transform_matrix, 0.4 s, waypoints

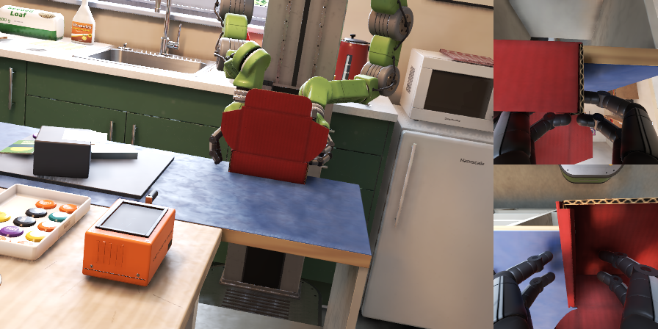R 472 -97 17, 17 0 -99, -3 100 -1, 66, tips 18 -41 142, 18 41 142, -18 41 143, -18 -41 143. L 453 77 48, 85 3 -53, -3 100 0, 8, tips 18 12 126, 18 -12 125, -18 -14 127, -18 9 127. Base. Camera 1889 56 452, -95 -8 -29, -13 98 14
right matrix: -0.985 -0.031 0.169 0.472 -0.032 0.999 -0.001 -0.097 -0.169 -0.007 -0.986 0.017; gripper: 0.066; thumb: 0.018 -0.041 0.142; index: 0.018 0.041 0.142; middle: -0.018 0.041 0.143; ring: -0.018 -0.041 0.143
left matrix: -0.531 -0.034 0.847 0.453 -0.019 0.999 0.028 0.077 -0.847 -0.002 -0.531 0.048; gripper: 0.008; thumb: 0.018 0.012 0.126; index: 0.018 -0.012 0.125; middle: -0.018 -0.014 0.127; ring: -0.018 0.009 0.127
base: 0.000 0.000 0.000

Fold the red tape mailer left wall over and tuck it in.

right matrix: -0.983 -0.026 0.183 0.470 -0.033 0.999 -0.036 -0.097 -0.181 -0.041 -0.983 0.003; gripper: 0.085; index: 0.018 0.060 0.145; middle: -0.018 0.041 0.142
left matrix: -0.533 -0.033 0.845 0.455 -0.019 0.999 0.027 0.080 -0.846 -0.001 -0.533 0.046; gripper: 0.016; thumb: 0.018 0.015 0.130; index: 0.018 -0.017 0.130; middle: -0.018 -0.013 0.131; ring: -0.018 0.009 0.131
